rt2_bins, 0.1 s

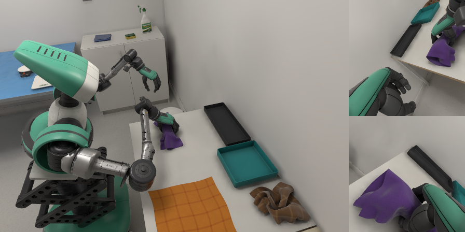R 528 13 15, -1 -1 -100, 99 12 -1, 29, tips 15 28 124, 21 74 125, 4 69 125, -13 84 122, -28 68 110. L 500 266 121, 0 0 -100, -87 50 0, 26, tips 15 -26 125, 21 -67 125, 4 -67 125, -12 -68 121, -28 -70 109. Base. Camera 403 -846 802, 15 77 -63, 97 -24 -5

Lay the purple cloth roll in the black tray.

0 128 128 128 128 128 128 182 128 128 128 128 128 128 128 128 128 128 128 128 128 128 128 128 128 128 128 128 128 186 128 128 128 128 128 128 128 128 128 128 128 128 128 128 128 128 128 128
